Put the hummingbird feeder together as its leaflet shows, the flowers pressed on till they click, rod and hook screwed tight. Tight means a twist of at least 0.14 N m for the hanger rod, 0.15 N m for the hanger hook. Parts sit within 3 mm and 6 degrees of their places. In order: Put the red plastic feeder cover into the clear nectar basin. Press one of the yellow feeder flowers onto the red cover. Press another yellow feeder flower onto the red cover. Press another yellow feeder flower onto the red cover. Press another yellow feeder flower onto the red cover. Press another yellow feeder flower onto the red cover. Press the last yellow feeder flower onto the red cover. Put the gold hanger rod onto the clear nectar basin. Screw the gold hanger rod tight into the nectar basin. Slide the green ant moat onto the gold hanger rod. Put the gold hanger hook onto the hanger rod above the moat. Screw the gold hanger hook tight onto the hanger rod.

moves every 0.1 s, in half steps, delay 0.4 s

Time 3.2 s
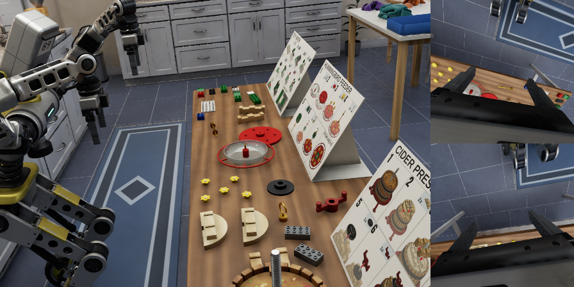C526 R404624534500600500490500599110e345582494 L421601616500600500490500599110e373579659

hold
R500496500 L500496500
R500484500e500484500 L500484500e500484500
R500468500e500466500 L500468500e500466502
R500454500e500456500 L500454500e500456498
R500446500e500454504 L500446500e497454488
R500450500e500456502 L500450498e497456492
R500456500e500456500 L500454500e500456498
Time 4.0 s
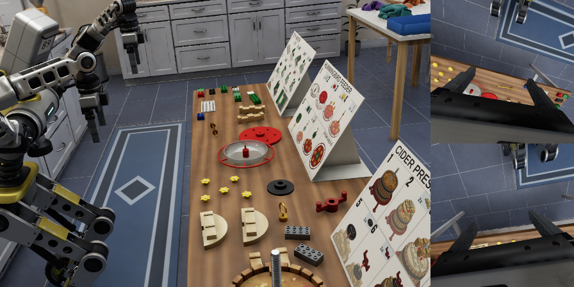C526 R404622534500600500490500599110e345581494 L421599616500600500490500599110e373578658

R500458500e500456500 L500458500e500456502
R500458500e500456500 L500458500e500458502
R500458500e500458500 L500458500e500458502
R500458500e500458500 L500458500e500458502
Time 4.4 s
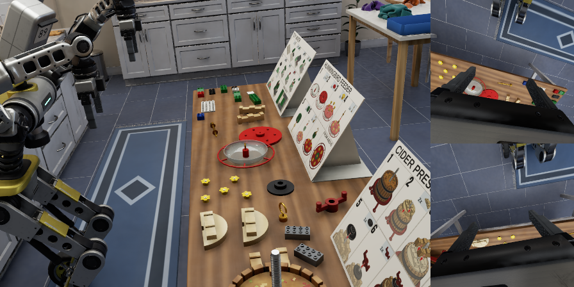C526 R404611534500600500490500599110e345571495 L421588616500600500490500599110e372569657

R500466500e500460498 L500466500e503460508
R500480500e500470496 L500480500e503468512
hold
hold
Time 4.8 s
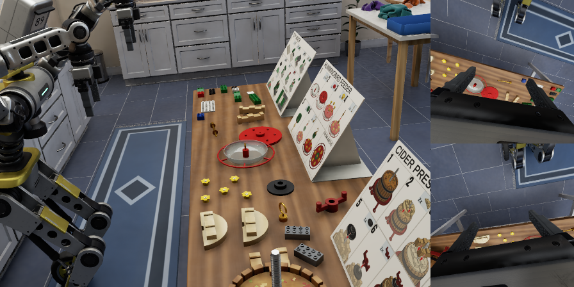C526 R404602534500600500490500599110e345562495 L421579616500600500490500599110e372559657

hold
hold
hold
R500498500
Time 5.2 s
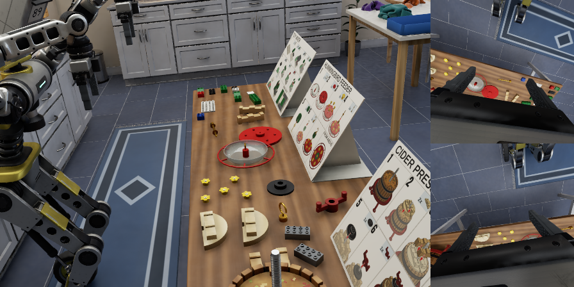C526 R404598534500600500490500599110e345555494 L421575616500600500490500599110e373553659

R500498496500502500500
R497500492502506500500
R495502484502510498500
R495502478504514498500
R492502472504518498500e479512485
R492504468506524500500e473514484
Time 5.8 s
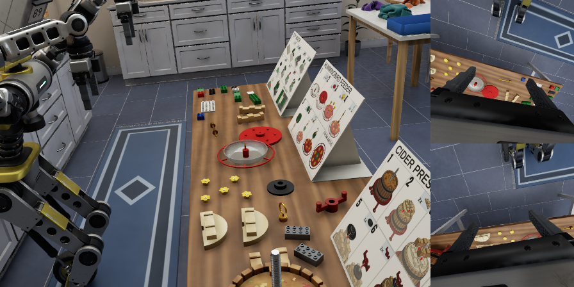C526 R404598534500600500490500600110e345556494 L421575616500600500490500599110e373553659

R490508465508526499500e473520480
R487512463510528499500e470528476
R485516463510530499500e470534474
R485520463510532499500e472542472
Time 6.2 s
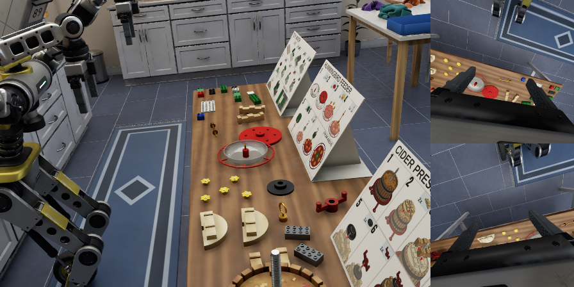C526 R403598529502600502500498600110e342558491 L421575616500600500490500599110e373553659

R486524467512534501500e474546472
R486530473516534503500e478550473
R489534479516532505500
R491538487516530507500
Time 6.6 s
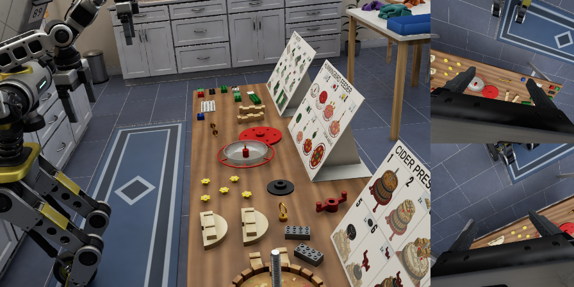C526 R400601522503600509521490597110e335564486 L421575616500600500490500599110e373553659

R494542496519528509500e497562480
R498542506519526509500e505566482
R501542518517522511500e515566485
R506542528515520513500e527560490
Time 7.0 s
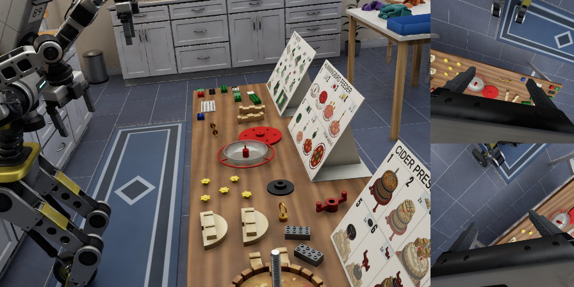C526 R397607516505598519545480587110e330575480 L421575616500600500490500599110e373553659

R509538538513516513500e536558494
R511534545509512511500e542552497
R512528553507510512500e548546503
R512524557503508512500e555538506 Le500500502
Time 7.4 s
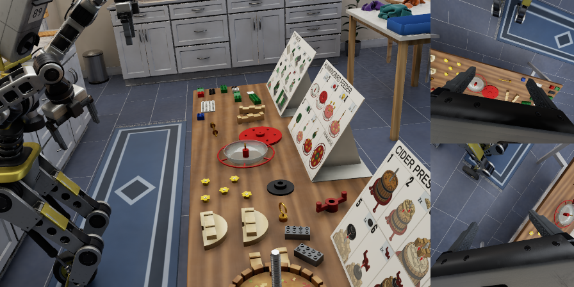C526 R397616517504595531562473574110e331589476 L421575616500600500490500599110e373553659

R512520559501506510500e559528512
R512514563497504508500e565518516
R510510563493502509500e563508520 Le500496502
R508506558488502507500e559496520 Le500498498
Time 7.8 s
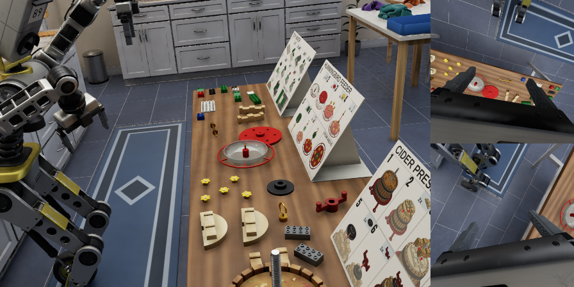C526 R399623526499592538572474565110e340600476 L421575616500600500490500599110e373553658

R505502552486502503500e558490522
R505500546484502501500e552482523 Le500504496
R503498542484502501500e546474525
R502498536482504499500e542474523
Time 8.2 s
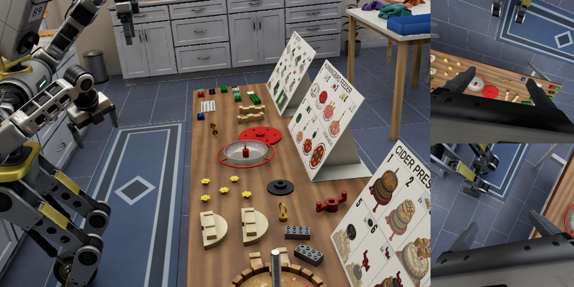C526 R401627539493593536575481563110e353604479 L421575616500600500490500599110e373552659

R502496530482504497500e538468526 L500498500
R502496526482504495500e532468522
R501496520484506495500e526466522
R501496514484506495500e519470517
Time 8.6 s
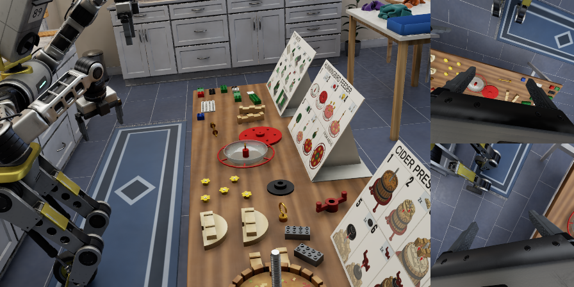C526 R402627549492596525577490564110e364601484 L421575616500600500490500599110e373553658

R501496510486504495500e515474515
R503496508488504495500e513476515
R502498506490504495500e509480511
R500498504492502497500
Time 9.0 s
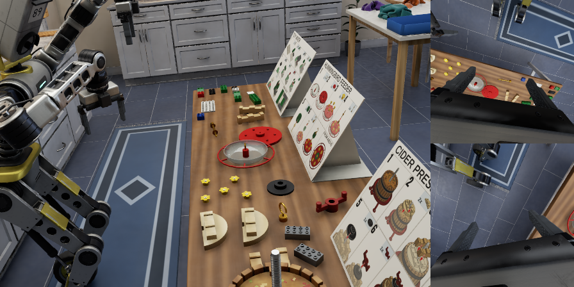C526 R403626554495599513578496562110e371594489 L421575616500600500490500599110e373553659

R500498502
R500498500498500498500
hold
R500500500
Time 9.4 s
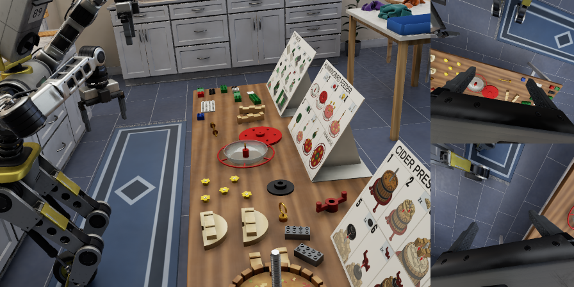C526 R403626557498600503581499559110e374589492 L421575616500600500490500599110e373553658

hold
hold
B503500497
B514500487
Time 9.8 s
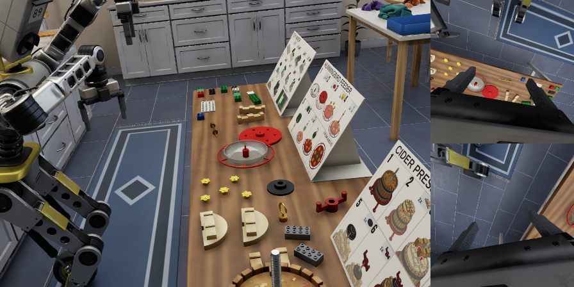C526 R403625557500600500581500559110e375588493 L421575616500600500490500599110e373553658

B529499473
B544498459
L506504498 B553498451
B556498448
R500500500500502500500 L500500498 B552498451
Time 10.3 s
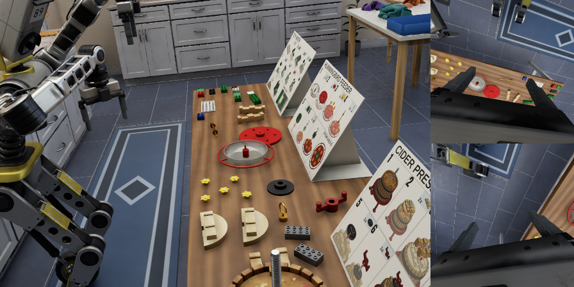C526 R405625555501600500582499557110e375588492 L424574614500600500492500600110e376553658

R498500498 B544498459
R498500498500500500500 B531499471
L496498502 B515499486
R498498504 L496498504 B507500496
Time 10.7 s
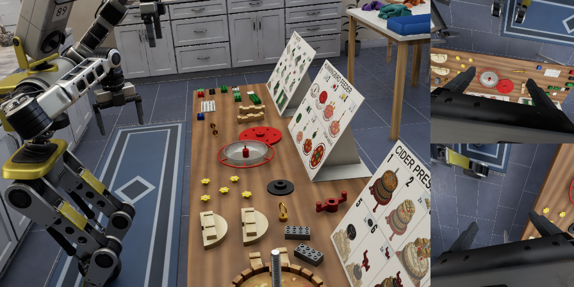C526 R420625543500600500590500544110e380588485 L448575598500600500507500600110e403553649

B514500498
B529500494
B544500491
B554499489
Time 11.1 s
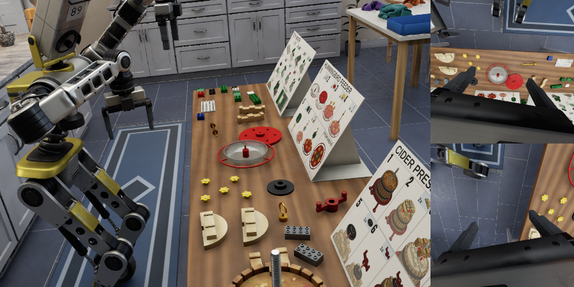C526 R427626535500600500593500537110e383588480 L459575588500600500514500599110e421553641

B560499488
B563499487
B563500487
B559500488
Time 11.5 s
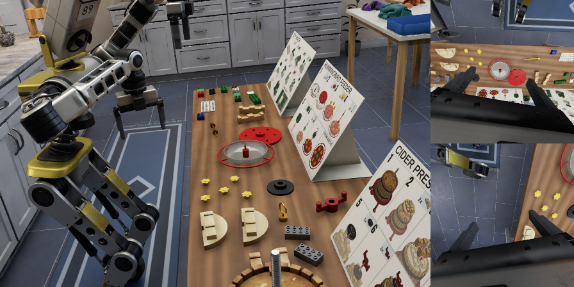C526 R439625532500600500594500535110e393588478 L471575585500600500516500599110e433553638

B551499489
B541499491
L496498500 B529500494
B516500497
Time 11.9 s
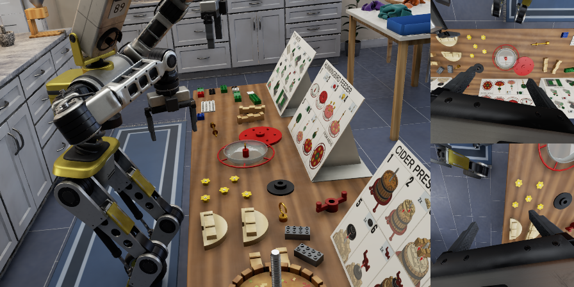C526 R460625525500600500595500532110e414588472 L494575577500600500519500598110e460553631

hold
hold
hold
hold
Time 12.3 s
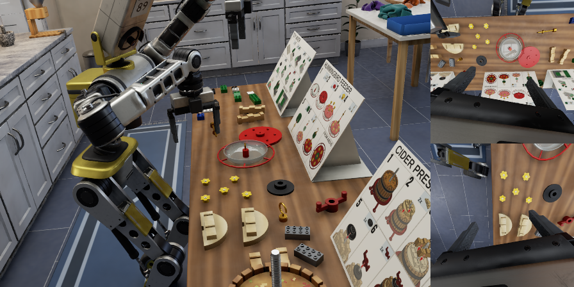C526 R477626519500600500596500530110e429588467 L513575570500600500522500598110e479553625

hold
hold
hold
R504510504500496500460 L503512508500498500460
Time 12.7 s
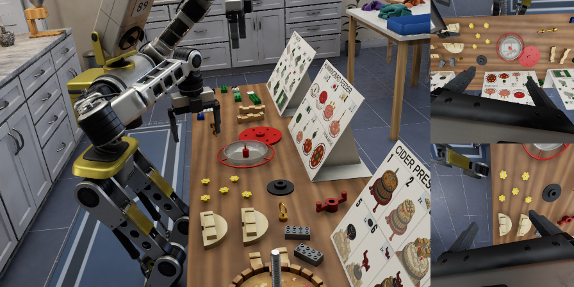C526 R477625519500600500596500530110e430588467 L512575570500600500522500598110e480553625

R511526507500492500460 L505528516500496500460e506494536
R519548513500486500460 L510550531500494500467e514498559
R527566518500478500466 L513570543500492500500e521508575
R532580522500474500500 L515584551500490500500
R536586524500472500500 L516588553500490500500
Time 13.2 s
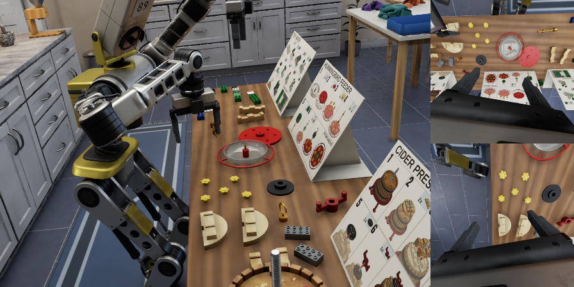C526 R477627519500600500595500531090e430588467 L513577570500600500521500598077e481553626

R536588524500470500500 L514588555500490500500
R534588524500472500500 L516590555500490502500
R529584520500476498500 L516590555500490502500e512530561
R523578514500482498500 L516590553500490500500e512536559
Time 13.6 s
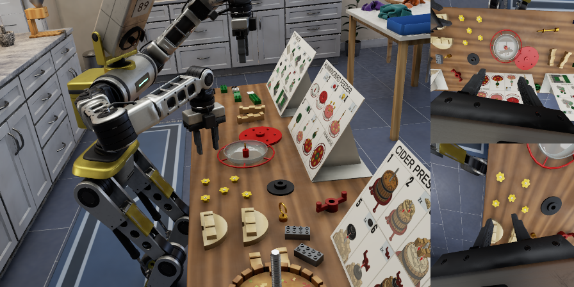C526 R483642523500600500589500546040e435593469 L516592580501600500515500599062e485555641

R511556509 L514588553500490500500e514542557
R502536504500496500500 L516588555500488500500
R500516500 L516588555500488500500
L516588553500490500500
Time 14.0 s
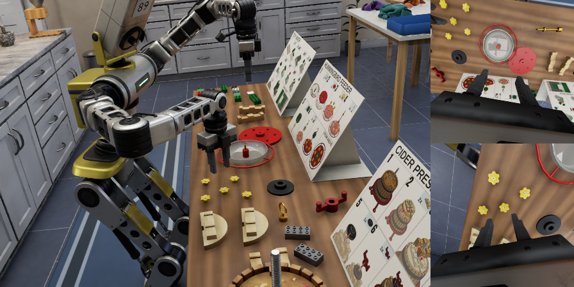C526 R490660528500600500578500563040e443601472 L519612592500600500508500600059e489561655

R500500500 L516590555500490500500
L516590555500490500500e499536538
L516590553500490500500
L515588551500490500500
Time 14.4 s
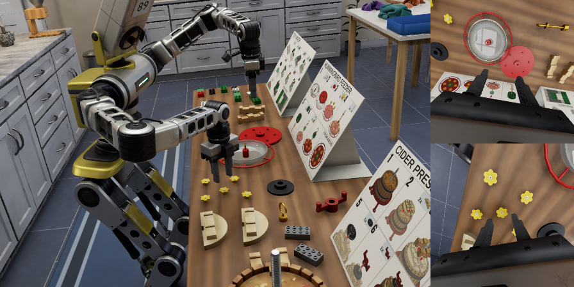C526 R491667529500600500576500565040e445604474 L522631603500600500499500600059e491570667

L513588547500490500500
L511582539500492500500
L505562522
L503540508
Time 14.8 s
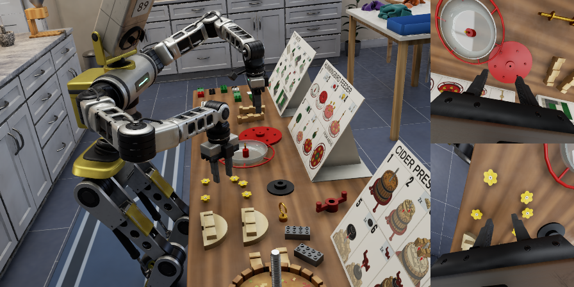C526 R491667529500600500576500565040e445604474 L525650615500600500492500600059e491579675

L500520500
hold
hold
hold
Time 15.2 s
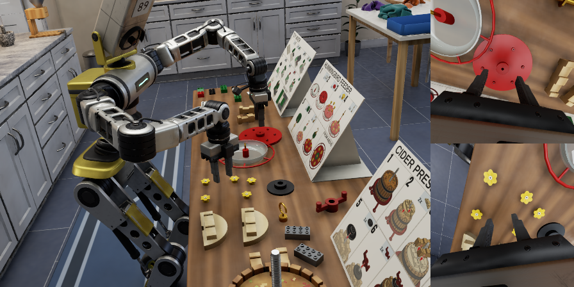C526 R491667529500600500576500565040e445604474 L527665621499600500487500599059e491587680

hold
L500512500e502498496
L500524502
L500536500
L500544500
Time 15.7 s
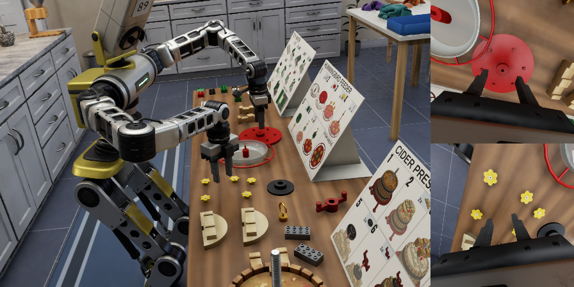C526 R491667529500600500576500565040e445604474 L527667621500600500487500599059e492588679

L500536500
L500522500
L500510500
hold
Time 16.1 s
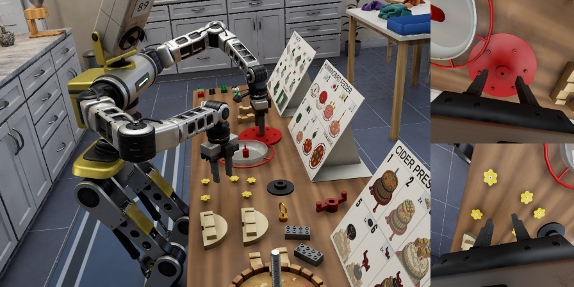C526 R491667529500600500576500565040e445604474 L527673621500600500487500599059e493589679

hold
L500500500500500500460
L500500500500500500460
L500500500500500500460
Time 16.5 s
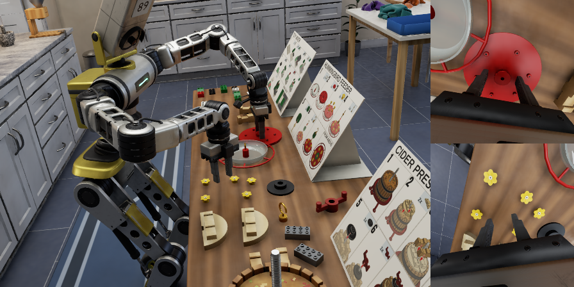C526 R491667529500600500576500565040e445604474 L527677621500600500487500599059e494592678

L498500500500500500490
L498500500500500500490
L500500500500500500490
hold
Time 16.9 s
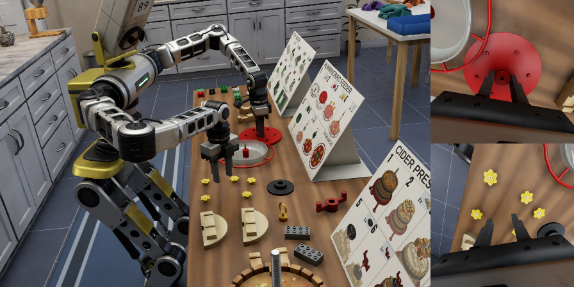C526 R491667529500600500576500565040e445604474 L527677621500600500487500599033e494592678

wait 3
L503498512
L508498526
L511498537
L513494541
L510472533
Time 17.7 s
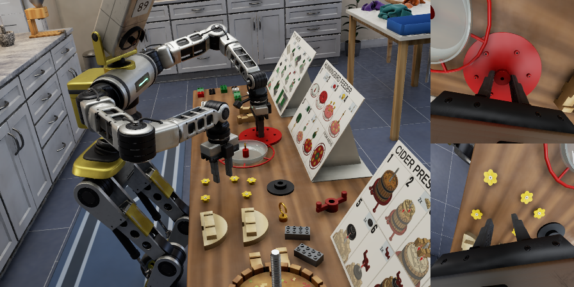C526 R491667529500600500576500565040e445604474 L527677621500600500487500599033e494592678

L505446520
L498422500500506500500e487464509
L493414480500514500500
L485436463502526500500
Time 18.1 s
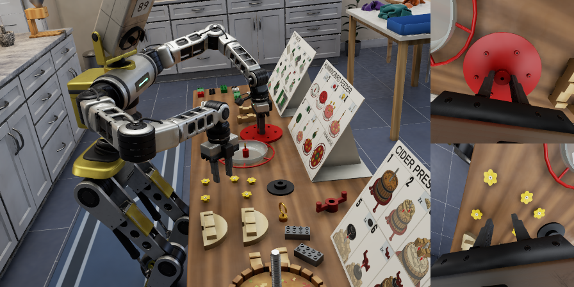C526 R491667529500600500576500565040e445604474 L529677628500600500487500599033e491593682

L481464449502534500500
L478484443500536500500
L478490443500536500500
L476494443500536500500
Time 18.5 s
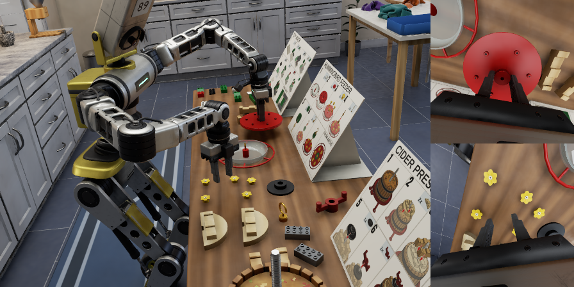C526 R491667529500600500576500565040e445604474 L529662629500600499492501600033e488586685

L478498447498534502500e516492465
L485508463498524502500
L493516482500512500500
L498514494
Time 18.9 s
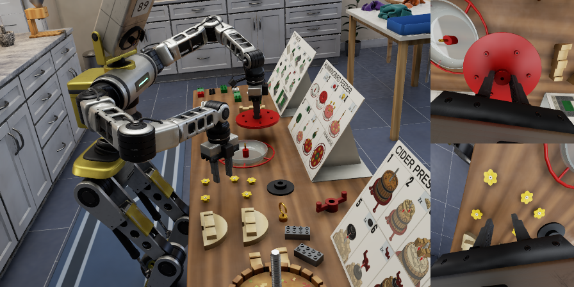C526 R491667529500600500576500565040e445604474 L525657619500600500514500599033e491584679

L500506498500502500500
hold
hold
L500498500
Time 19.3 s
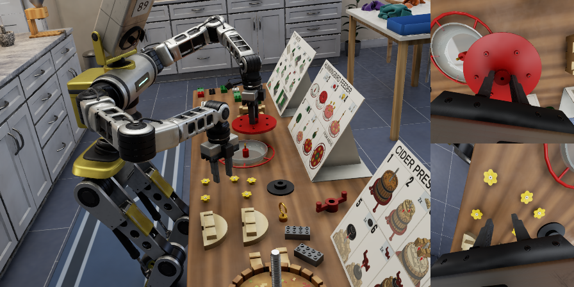C526 R491667529500600500576500565040e445604474 L521659610499600500536500593033e494583673

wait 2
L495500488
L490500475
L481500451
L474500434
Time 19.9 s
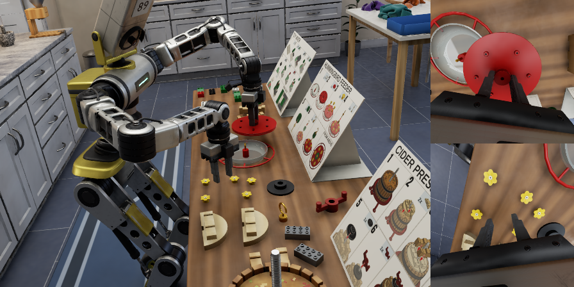C526 R491667529500600500576500565040e445604474 L521659610499600500536500593033e494584673

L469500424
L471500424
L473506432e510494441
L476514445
